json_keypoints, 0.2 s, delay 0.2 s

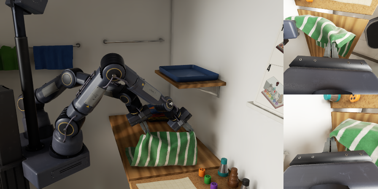R 534 -527 200, 67 -23 -71, -60 39 -70, 2. L 361 -389 212, 44 -8 -90, -76 50 -41, 2. Base. Camera -508 -1202 729, 69 67 -27, 69 -72 -1
{"right": {"points": [454.3, -499.6, 285.1, 541.0, -531.6, 207.7, 527.9, -523.1, 192.6]}, "left": {"points": [308.5, -380.0, 319.5, 352.3, -383.7, 207.3, 369.2, -394.8, 216.5]}, "base": [0.0, 0.0, 0.000]}

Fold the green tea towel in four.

{"right": {"points": [452.8, -500.6, 283.3, 539.1, -532.2, 205.6, 527.1, -524.5, 191.6]}, "left": {"points": [307.6, -380.9, 317.7, 351.7, -384.8, 205.7, 367.8, -395.3, 214.4]}}
